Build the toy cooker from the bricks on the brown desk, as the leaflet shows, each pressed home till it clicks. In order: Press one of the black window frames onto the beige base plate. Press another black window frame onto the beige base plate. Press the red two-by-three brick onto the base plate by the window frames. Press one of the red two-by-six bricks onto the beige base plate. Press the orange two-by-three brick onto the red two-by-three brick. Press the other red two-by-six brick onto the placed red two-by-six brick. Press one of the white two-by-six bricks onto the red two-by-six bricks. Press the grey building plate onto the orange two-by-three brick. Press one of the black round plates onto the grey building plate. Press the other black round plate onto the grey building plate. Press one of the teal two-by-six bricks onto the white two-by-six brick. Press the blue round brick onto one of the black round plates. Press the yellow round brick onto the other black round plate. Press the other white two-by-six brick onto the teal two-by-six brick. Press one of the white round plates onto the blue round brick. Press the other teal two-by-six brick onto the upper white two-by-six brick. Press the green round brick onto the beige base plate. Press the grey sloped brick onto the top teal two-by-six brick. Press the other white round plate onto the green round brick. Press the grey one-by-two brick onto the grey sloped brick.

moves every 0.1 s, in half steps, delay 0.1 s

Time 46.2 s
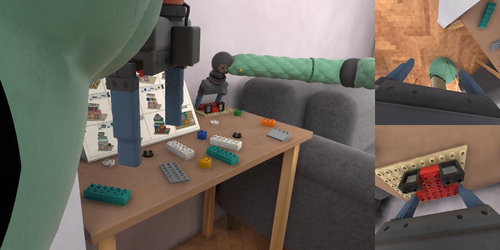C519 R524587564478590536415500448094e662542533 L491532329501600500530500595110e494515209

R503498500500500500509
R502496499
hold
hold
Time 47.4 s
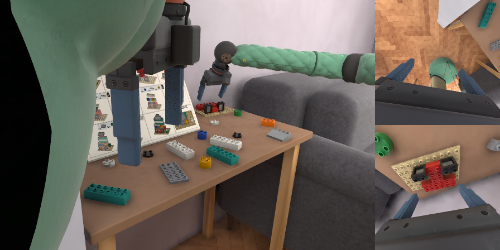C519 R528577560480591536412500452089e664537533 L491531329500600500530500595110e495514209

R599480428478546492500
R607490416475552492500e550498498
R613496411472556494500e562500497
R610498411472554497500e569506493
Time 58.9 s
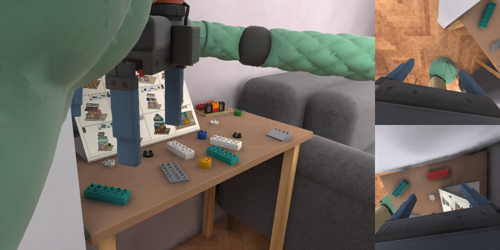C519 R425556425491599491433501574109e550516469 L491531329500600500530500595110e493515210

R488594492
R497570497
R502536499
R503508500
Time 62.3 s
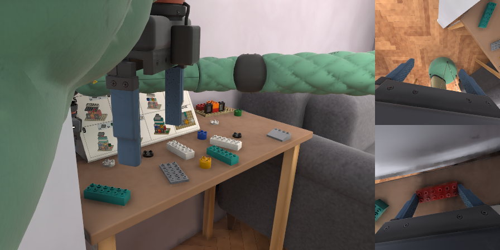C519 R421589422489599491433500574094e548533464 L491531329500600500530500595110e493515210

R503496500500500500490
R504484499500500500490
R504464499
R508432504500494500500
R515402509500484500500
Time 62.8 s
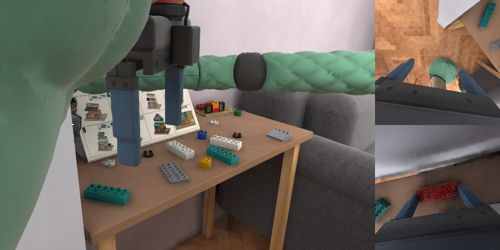C519 R421586422489599491433500574094e548531465 L491531329500600500530500595110e493515210

R528384519500470500500
R544386529500456500500
R560396542500442500500
R572420550500434500500
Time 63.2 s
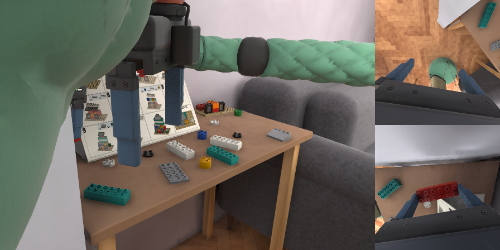C519 R426565425491599489419499558094e552520471 L491531329500600500530500595110e493515210

R583440559499428498500
R593460564499424498500
R599474569499420498500e557512567
R602486572500420500500e558520566
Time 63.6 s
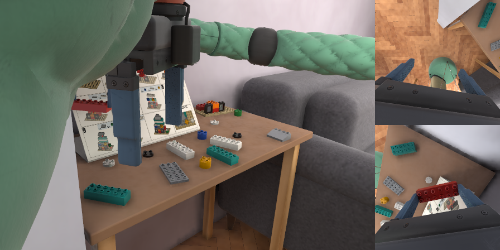C519 R442552437497599486401499512094e562516486 L491531329500600500530500595110e493515210

R599496572502422499500e559514560
R600498573500422497500e562514558
R603498573500420497500e568488558
R603500576499420498500e576474559
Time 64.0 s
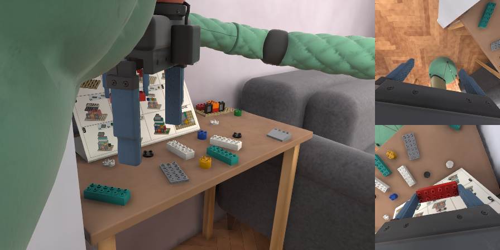C519 R462550452505599488410499456094e577518501 L491531329500600500530500595110e494515209

R602496575500420500500e577468556 Le497498503
R600500573500422500500e576466549
R599498574502422499500e579472547
R599500574500422497500e581476543
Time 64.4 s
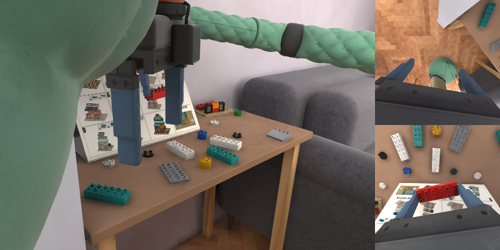C519 R483550467511599493449499414094e596510514 L491531329500600500530500595110e494515209

R600500576500422497500e587470540
R597496576500424500500e587480538
R597496576500422500500e591496537
R597498576500420500500
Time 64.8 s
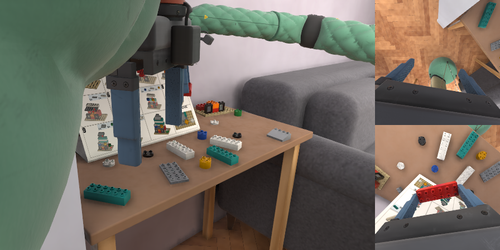C519 R503550483513599500502500400094e616504524 L491531329500600500530500595110e494515209

R593498577500422500500
R591498581499422498500
R581498584500424497500
R574498595502422499500e591506517
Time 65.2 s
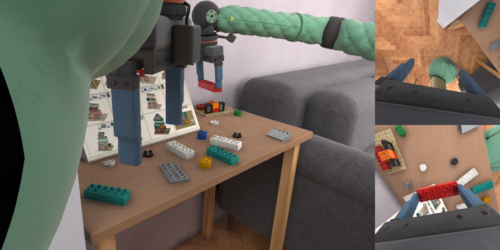C519 R523550499511599507556500417094e637506531 L491531329500600500530500595110e494515209

R561498600500422500500
R546496607500422500500
R525498616500422500500
R502498617501422502500
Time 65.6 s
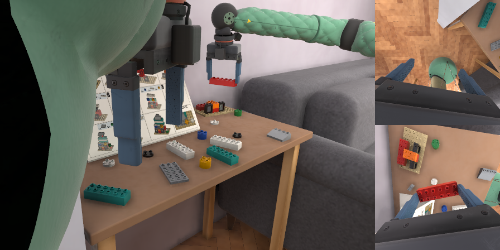C519 R535550520505599512592500461094e656507534 L491531329500600500530500595110e494515209

R482502615501422502500
R467506614501422502500e482506499
R462522608501430502500
R461546601501440502500
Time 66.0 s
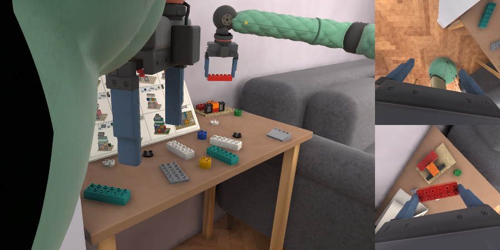C519 R532551544498599513599500517094e660509534 L491531329500600500530500595110e494514209

R469572579503456500500e463548499
R479590553503470500500e469558500
R488588530501482502500e479550499
R494566512
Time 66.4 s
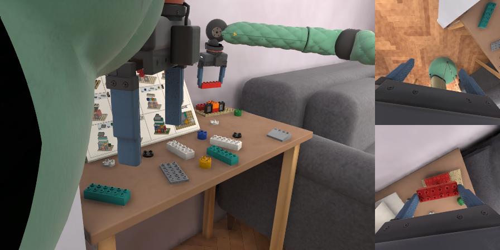C519 R526565562494599512587500549094e654517534 L491531329500600500530500595110e494514209

R500538500501498502500
R500514497
hold
R502498499
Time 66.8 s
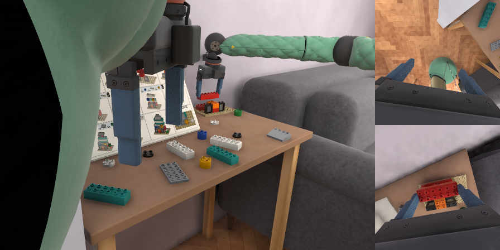C519 R525575563492599512585500552094e654521534 L491531329500600500530500595110e495514208

hold
hold
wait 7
R500498500
hold
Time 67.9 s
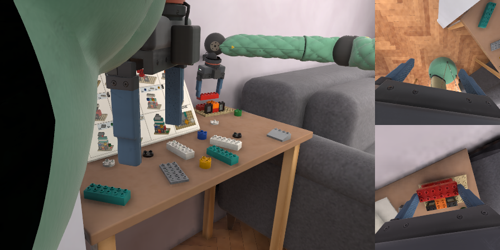C519 R525575563492599512585500552094e654521534 L491531329500600500530500595110e495514208

R503498500
hold
R503498500
hold
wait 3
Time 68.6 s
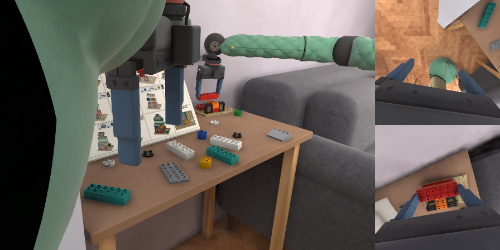C519 R525576563492599512585500552094e654521534 L491531329500600500530500595110e495514208

R502504499501500502500
R500510500
R501512502503500500500
R503510500
R503510497
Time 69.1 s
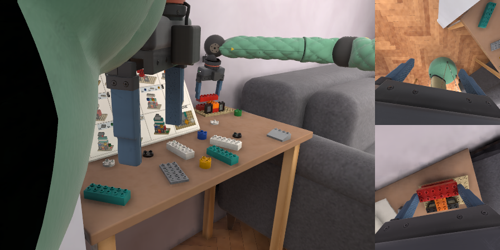C519 R524577563492599513585500552094e654522534 L491531329500600500530500595110e495514208

R503510497
R504508499
R503506500
R503506500
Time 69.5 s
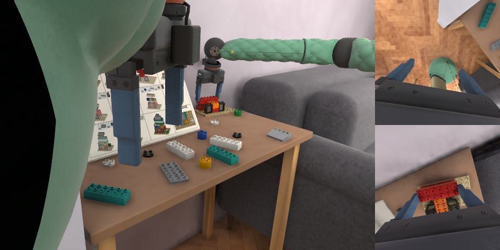C519 R525580563492599513585500552094e654523534 L491531329500600500530500595110e495514208

R502506499
R503514500
R503522500
R504530502499500498500
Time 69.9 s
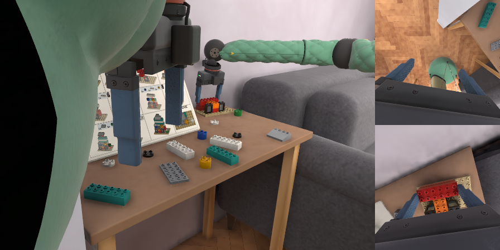C519 R525581563492599513585500552094e654524534 L491531329500600500530500595110e495514208

R504538502
R504540502495500497500
hold
hold
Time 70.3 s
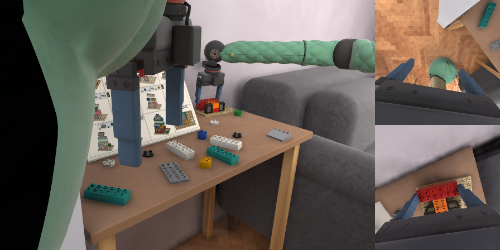C519 R525582563492599513585500552095e653525534 L491531328500600500530500595110e494514209

R504532502499500498500
hold
R504530502
R504520502
R503508500500500500500
R503502500
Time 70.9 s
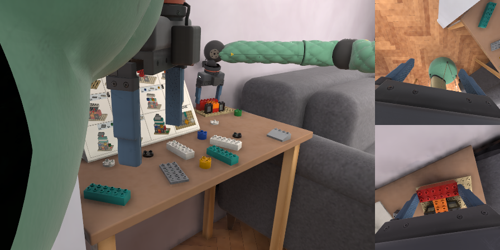C519 R525582563492599513585500552094e653525534 L491531329500600500530500595110e494515209

R503500500500500500514
R504498499500500500509
R503498497
hold
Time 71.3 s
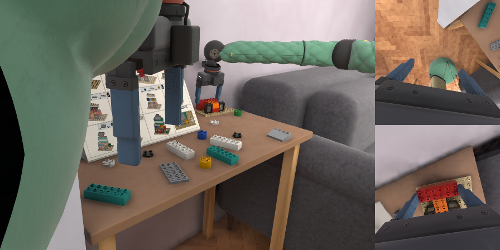C519 R525582563492599513585500552094e654525534 L491531329501600500530500595110e494514209

hold
hold
R503498500
hold
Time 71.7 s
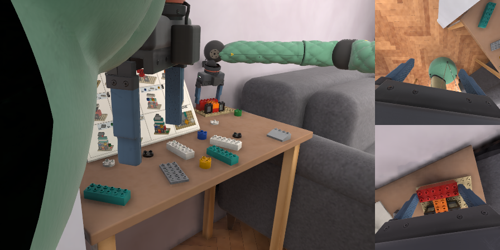C519 R525582563492599513585500552103e654525534 L491531329500600500530500595110e495514209

hold
hold
R502476499500500500507
R502456493
R506452467498506501500
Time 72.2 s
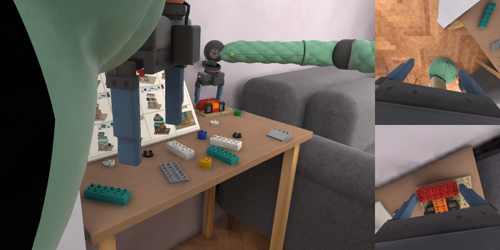C519 R525581563493599513585500552103e654524534 L491531329500600500530500595110e495514208

R510462433498514501500
R513476399496528498500
R515486375495540497500e490492500
R514496365493548498500
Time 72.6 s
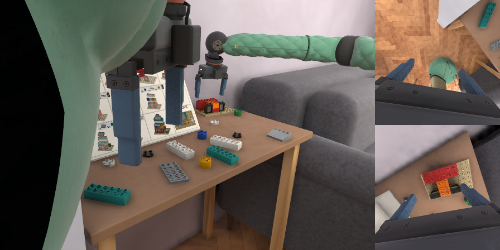C519 R526573550494599512590500543110e656521534 L491531329500600500530500595110e495514208

R515498362492552499500
R516498361492552499500
R515498357492554499500
R515498357492552499500
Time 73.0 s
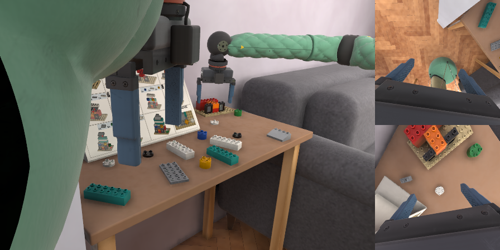C519 R528573521499600509600501508110e655521534 L491531329501600500530500595110e494515209

R514498355490552500500
R514498358491552502500e459508494
R514500358491552502500e457508494
R512504369493542501500e452512492
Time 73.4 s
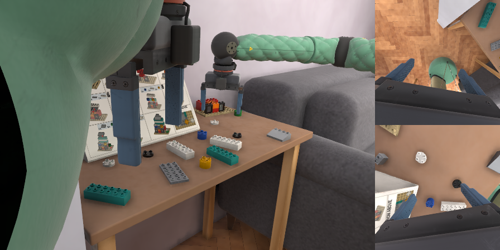C519 R531573491500600504595501470110e649522533 L491531329500600500530500595110e494515209

R512510382493532501500e455516492
R509522418496518501500
R504532461
R501522486
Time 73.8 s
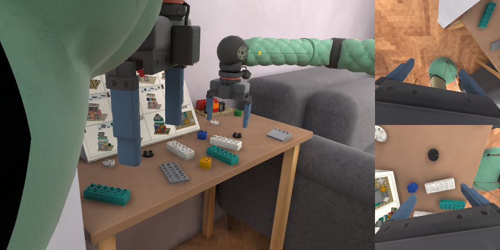C519 R533575468500600501586500448110e641524532 L491531329500600500530500595110e494514209

hold
hold
hold
R502520499
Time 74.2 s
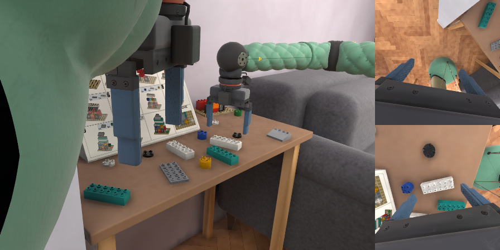C519 R533578466500600500585500448110e640526532 L491531329500600500530500595110e494514209

R500544497
R502554499
R502546499
R503526500
